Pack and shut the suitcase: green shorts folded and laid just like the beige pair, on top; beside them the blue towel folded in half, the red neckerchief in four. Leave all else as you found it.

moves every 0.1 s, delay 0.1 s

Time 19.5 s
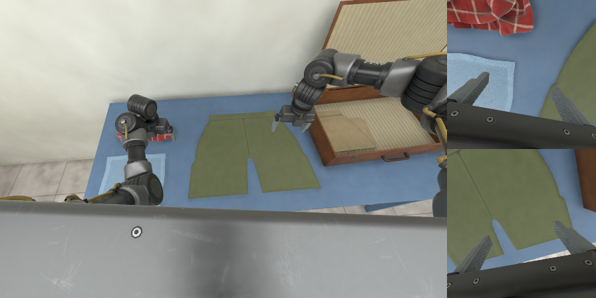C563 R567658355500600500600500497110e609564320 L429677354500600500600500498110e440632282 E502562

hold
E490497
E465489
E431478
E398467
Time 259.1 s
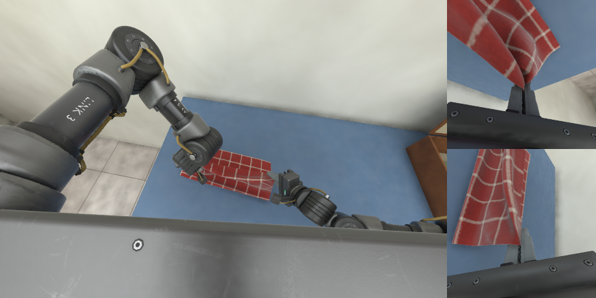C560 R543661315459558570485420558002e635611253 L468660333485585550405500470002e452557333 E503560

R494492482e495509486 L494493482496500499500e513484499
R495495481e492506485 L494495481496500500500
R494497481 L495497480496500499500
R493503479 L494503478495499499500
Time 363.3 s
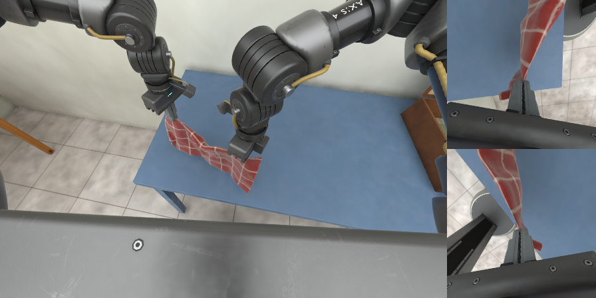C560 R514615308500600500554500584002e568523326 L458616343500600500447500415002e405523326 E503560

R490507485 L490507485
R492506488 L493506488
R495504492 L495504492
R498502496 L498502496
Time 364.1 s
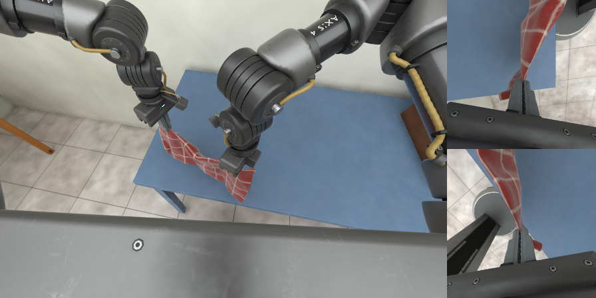C560 R510618301500600500554500584002e559525327 L455619336500600500447500415002e400525325 E503560

hold
hold
hold
hold
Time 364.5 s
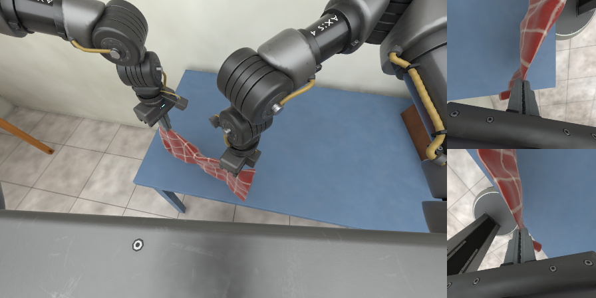C560 R510618301500600500554500584002e560525327 L454619336500600500447500415002e400525325 E503560

hold
hold
hold
hold
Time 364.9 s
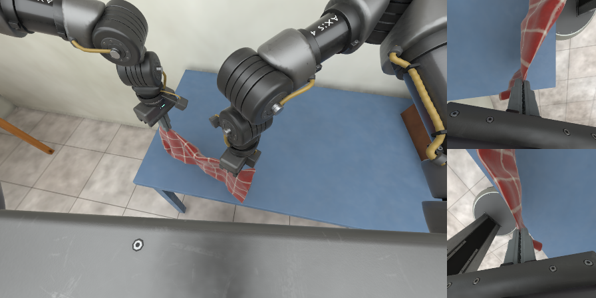C560 R510618301500600500554500584002e560525327 L454619336500600500447500415002e400525325 E503560

hold
hold
hold
hold
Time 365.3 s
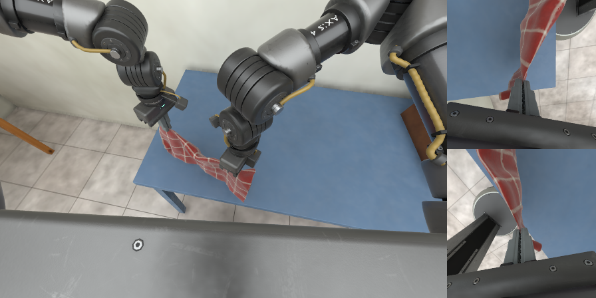C560 R510618301500600500554500584002e560525327 L454619336500600500447500415002e400525325 E503560

hold
hold
hold
hold
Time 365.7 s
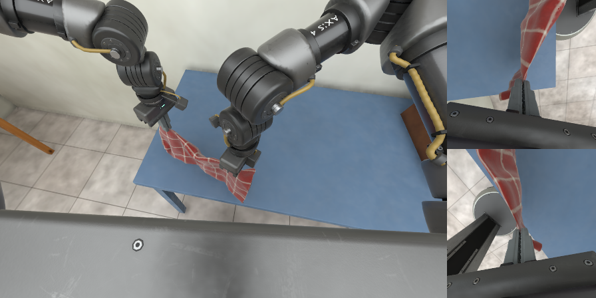C560 R510618301500600500554500584002e560525327 L454619336500600500447500415002e400525325 E503560

hold
hold
hold
hold
hold
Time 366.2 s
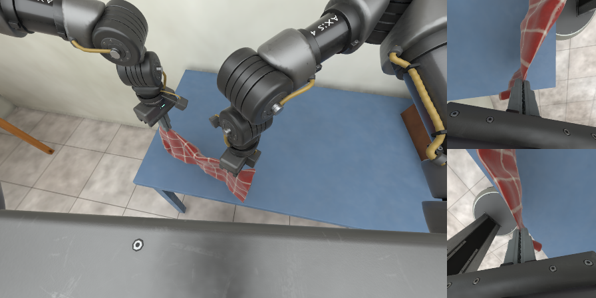C560 R510618301500600500554500584002e560525327 L454619336500600500447500415002e400525325 E503560

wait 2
R501501499 L499501500
R502502499500499500500 L498502500
R503504499500498500500 L497503500500499500500
R504504499500498500500e501500500 L497504500500498500500
R505505499500498500500 L496504500
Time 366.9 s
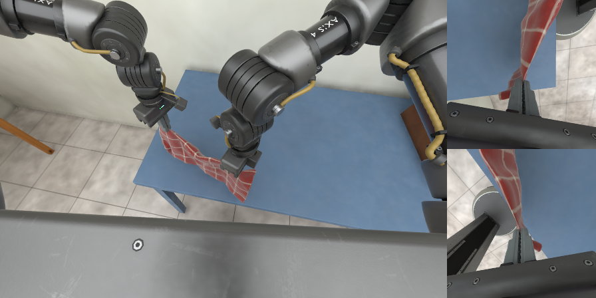C560 R511620301500600500552500585002e560526327 L454620336500600500447500415002e399526324 E503560

R505504499 L496504500500499500500
R504504499500499500500 L497504500500499500500
R503503500500499500500 L498503500
hold
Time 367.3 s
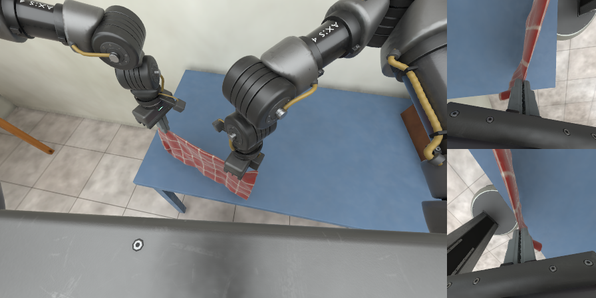C560 R513621300500600500551500586002e561527327 L452622336500600500449500414002e398527324 E503560

hold
hold
hold
hold
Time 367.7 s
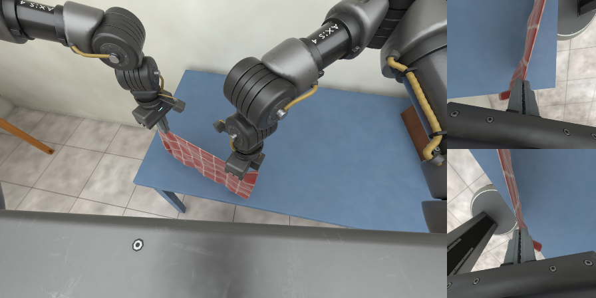C560 R513622301500600500550500586002e561527327 L452622336500600500449500414002e398527324 E503560

hold
hold
hold
hold
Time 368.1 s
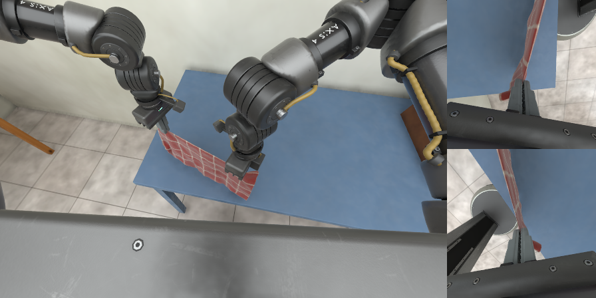C560 R513622301500600500550500586002e561527327 L452622336500600500449500414002e398527324 E503560

hold
hold
hold
hold
R500502500 L500502500
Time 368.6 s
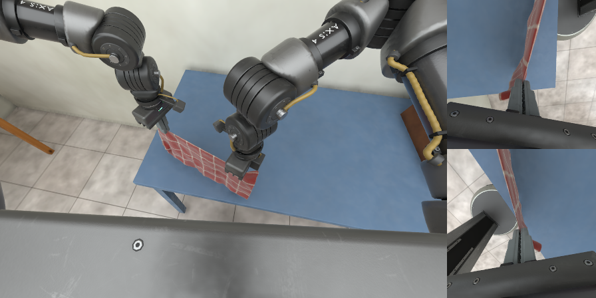C560 R513622301500600500550500586002e561527327 L452622336500600500449500414002e398527324 E503560

R500505500 L500505501500499500500
R501508500 L500509501
R501511502 L501511502e502503502
R502513503 L502513503501500500500e504506503
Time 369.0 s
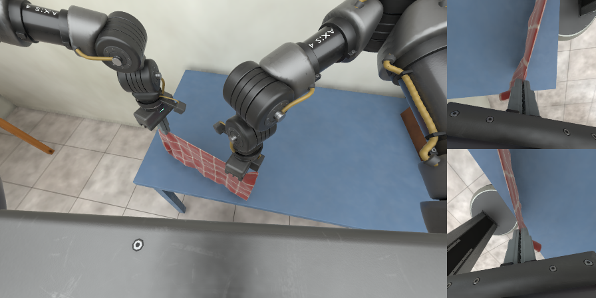C560 R513625301500600500550500586002e561530328 L452625337500600500450500414002e399529325 E503560

R503513505 L503513505
R504512507 L504512507
R505512509 L506511509
R507511511 L507511510
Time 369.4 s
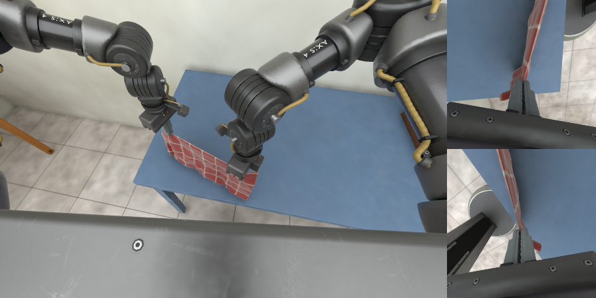C560 R515630304500600500550500586002e563535329 L454630340500600501450500414002e401532327 E503560

R507511511 L507511511
R507510511 L507510511
R507510511 L507510511
R507510511 L506510511
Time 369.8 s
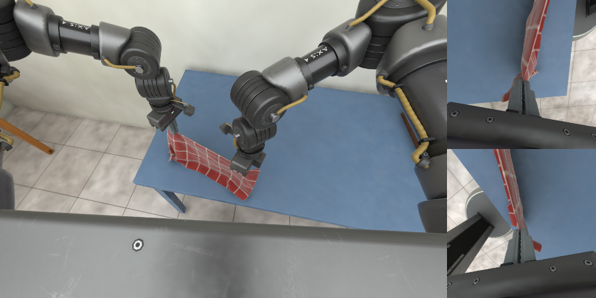C560 R517634308500600500550500586002e567539329 L457634344500600500450500414002e405536329 E503560

R507509511 L506509512
R507509511 L507509511
R507509511 L507509511
R507510511 L507509511
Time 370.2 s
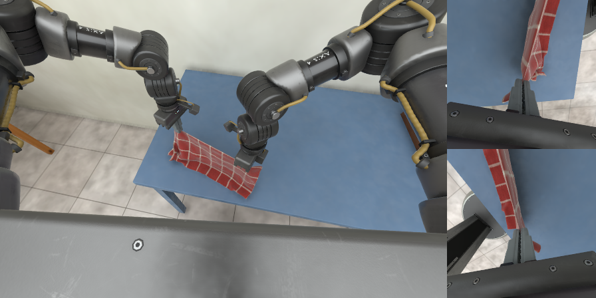C560 R520638313500600500550500586002e572542330 L459638349500600501450500414002e409539330 E503560

R506510510 L507510511
R506510510 L506511511
R507510511 L506510511
R507511511 L506510511
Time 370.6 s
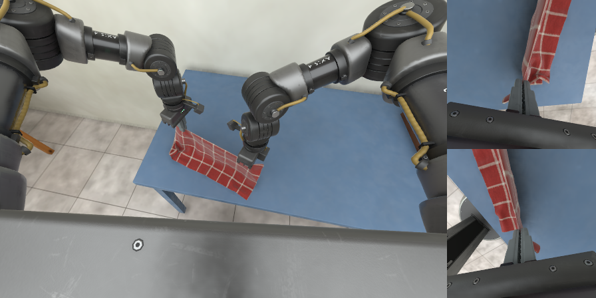C560 R522642317500600500550500586002e574544330 L462642353500600500450500414002e412542332 E503560

R507511510 L506510510
R506510510e505503500 L506510510
R506510510 L506510511
R506511510 L506511510
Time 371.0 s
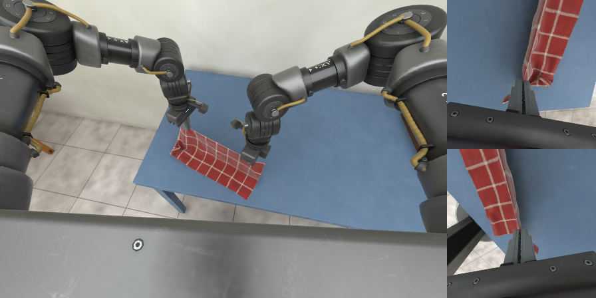C560 R525647322500600500550500586002e577548329 L464647358500600500450500414002e418546333 E503560

R506512510 L506512510
R506511510 L506511510
R507511510 L506511510
R507511510 L506511510
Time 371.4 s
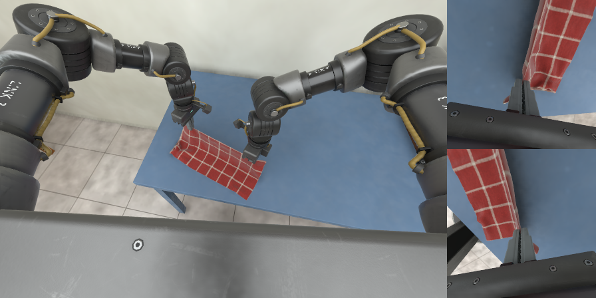C560 R527652326500600500550500586002e579550329 L467652361500600500450500414002e421549334 E503560

R506511510 L506511510
R506511510 L506511510
R506511509 L506511510
R506511509 L506511510
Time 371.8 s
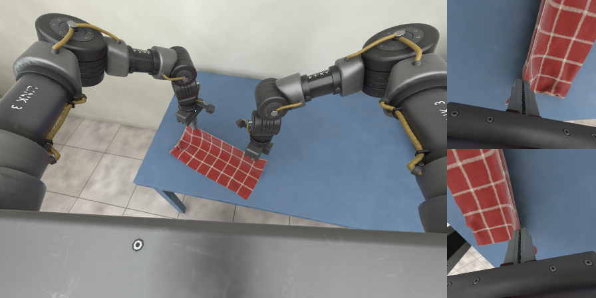C560 R530656330500600500550500586002e581554329 L469656366500600500450501414002e426553334 E503560

R506512509 L505512510
R506512510 L506511510
R506511510 L506511510
R506511510 L506511510
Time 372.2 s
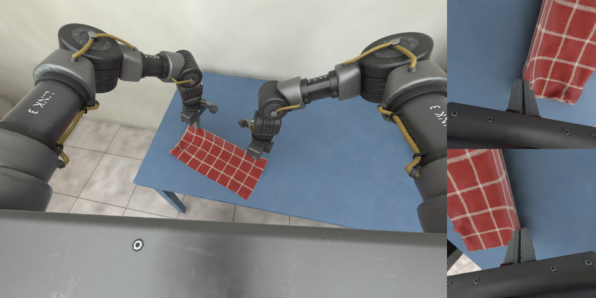C560 R532662334500600500550500586002e582558328 L472661370500600500450500414002e434559334 E503560

R506511509 L506511510
R506511510 L506511510
R506511510 L506511510
R507511510 L506511510
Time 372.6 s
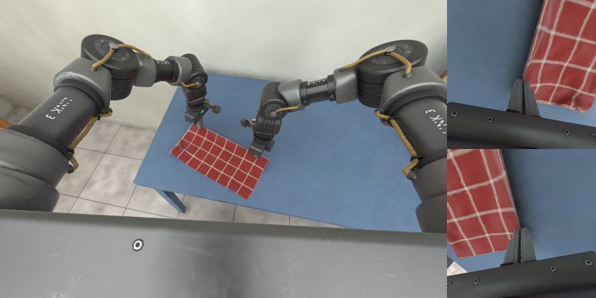C560 R535666339500600500550500586002e583561328 L474666374500600500450500414002e441563334 E503560

R507511510 L506511510
R506510509 L505510510
R505508508 L504508508
R503506505 L503506506
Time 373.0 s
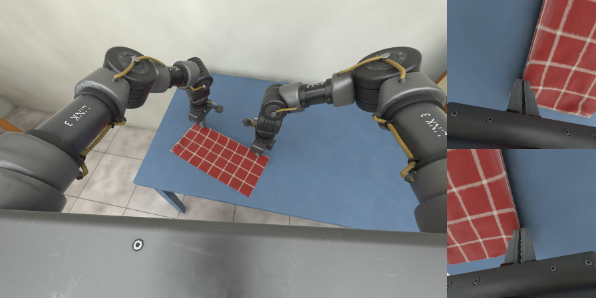C560 R537671342500600500550500586002e583564327 L476670378500600500450500414002e449569332 E503560

R502504504 L502504505
hold
hold
hold
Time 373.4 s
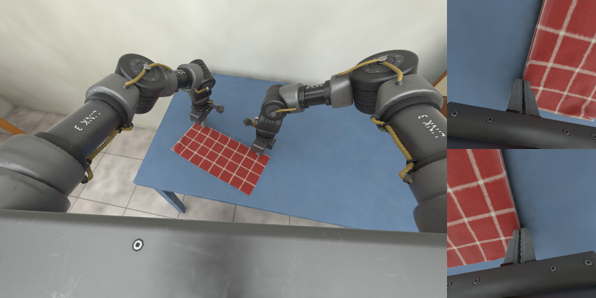C560 R538672343500600500550500586002e583564327 L477671379500600501450501414002e451570331 E503560

R501501500501500500514 L501501500500500500514
R502501502501500500519e499498501 L502502500499500500519
R504501505 L504502503
R504500508500500500514 L506501506500500500518
R505500507 L505500507
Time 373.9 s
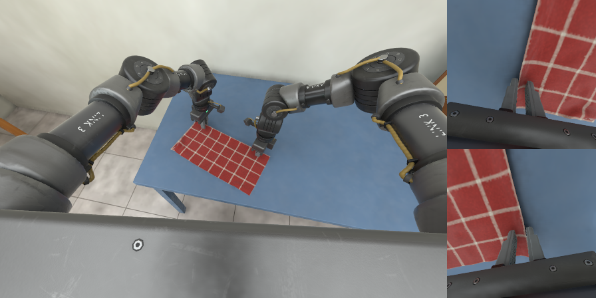C560 R538672345500600501550499586021e583563327 L478672380500600500450500414021e454571330 E503560

R504499505500500500503 L504499506500500500504
R502496503 L502496504
R500494501500500500504 L501493502500500500503
R499490500 L499490500
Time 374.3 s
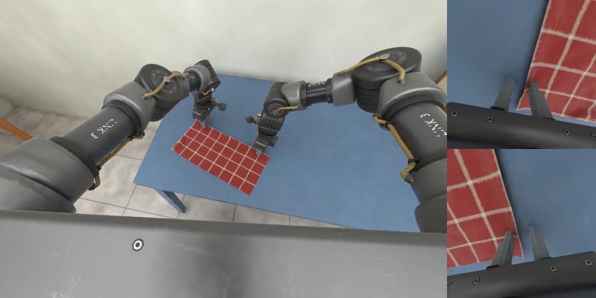C560 R540671347500600500550500586033e583562327 L479671382500600500450500414032e460573328 E503560

R499488499 L499488499500500500503
R499486499 L499487499
R500487498500500500504 L500487499
R500489499 L500489498
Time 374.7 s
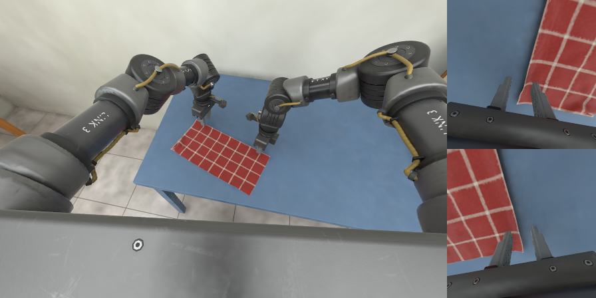C560 R540666346500600501550500586037e585559327 L479666382500600500450500414035e456568331 E503560

R500492500 L499491499
R499495500
hold
L500500500
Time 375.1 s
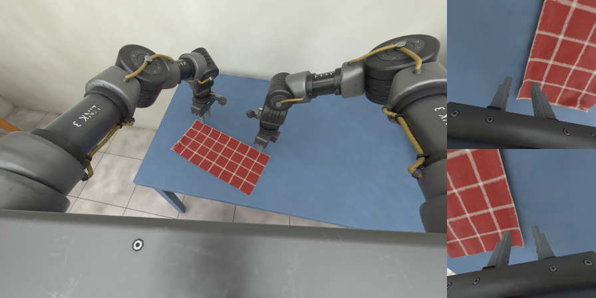C560 R540663346500600501550500586037e585557328 L479663382500600500450500414035e454566332 E503560

hold
L500499499500500500503
R499499499500498500500 L499499496500498500500
R499498499500495500504 L497497492500495499505
R498496499500491501500 L496496487500491499500
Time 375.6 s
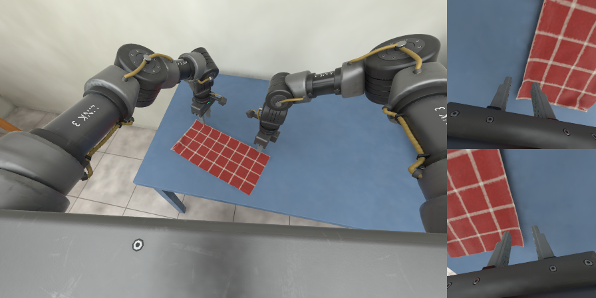C560 R539663346500600500550500587037e585557327 L479663381500600500451500413037e453565332 E503560

R496494499500488501508 L495494483500488498504
R495493499500486501500e497490501 L495494478500486498500e462498504
R494493498500485501504e495490502 L494493477500485498504
R493494499500483502500e497490501 L494494476500484498500
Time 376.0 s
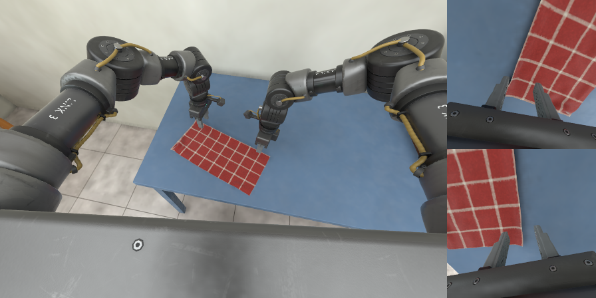C560 R538661346499600500533500594049e584554328 L477661374502600501467501406048e436563334 E503560

R492495499500483502504 L495494477500483498504
R493495500500483501500 L496495477500483497500
R492496500499483501504 L495496478500483497504
R491496501499483502500 L495497479500483497500
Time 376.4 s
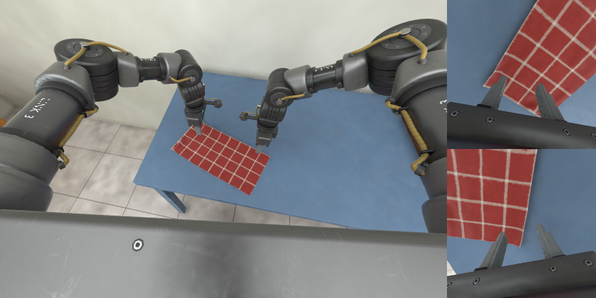C560 R535659346496600500509501600057e582551329 L475658364506600502491503400056e423564333 E503560

R490497501500484502503 L496497480500484498504
R490497502500484501500 L497498480500484498500
R490498502500483501504 L497498481500483498504
R490498502500483502500 L498498482499483497500
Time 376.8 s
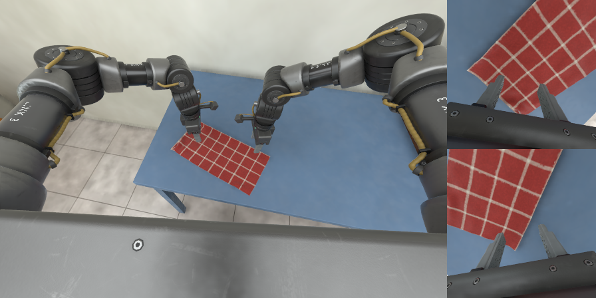C560 R531658346495600498489502599060e580550329 L474657357508600504511503401060e417565331 E503560

R489499502500483502504 L497499483499483497504
R489499503500484501500 L498499484500484498500
R488499503500484501504 L499499484500484498504
R488499502500483502500 L500500485500484498500
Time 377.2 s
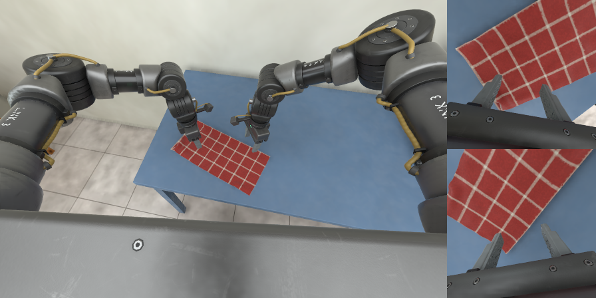C560 R526657347494600496463501593072e574549330 L473657349510599507538502407072e410569329 E503560

R488500502500483502504 L499500486500483498503
R488500503500484502500 L500500487500483498500e494502498
R487500503500484501500 L501500487500484498503
R486500504500485501500e486504501 L503500487500486498500
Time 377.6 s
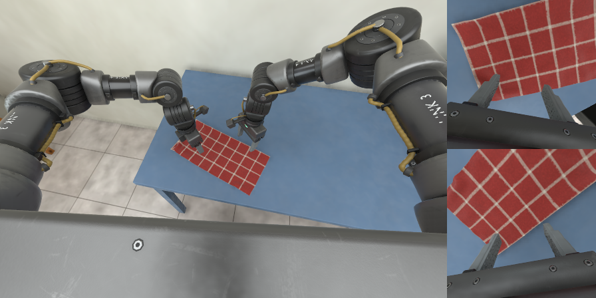C560 R522657348492600494444500583076e571549330 L473657344511599509556501417075e408570328 E503560

R484501505500487501505e486509500 L506501487500487499500e505502501
R482503507499489501500e481510500 L512503485500488499500e513502503
R479505508499489500500 L519505484501489500504e521500506
R478506509500489500500 L523507483501490500500e527503506
